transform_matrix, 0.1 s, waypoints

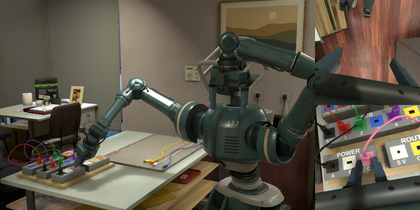R 425 -576 76, 15 -59 -80, -96 -27 1, 24. L 305 178 412, 0 0 -100, 0 100 0, 110. Base. Camera 1267 926 633, -65 -74 -17, -75 67 -1
right matrix: 0.220 -0.963 0.155 0.425 -0.765 -0.269 -0.585 -0.576 0.605 0.010 -0.796 0.076; gripper: 0.024
left matrix: -1.000 -0.001 0.000 0.305 -0.001 1.000 -0.001 0.178 0.000 -0.001 -1.000 0.412; gripper: 0.110
base: 0.000 0.000 0.000

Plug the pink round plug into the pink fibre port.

right matrix: 0.333 -0.923 0.193 0.412 -0.781 -0.385 -0.492 -0.571 0.529 0.013 -0.849 0.134
left matrix: -1.000 -0.001 0.000 0.304 -0.001 1.000 -0.001 0.178 0.000 -0.001 -1.000 0.412
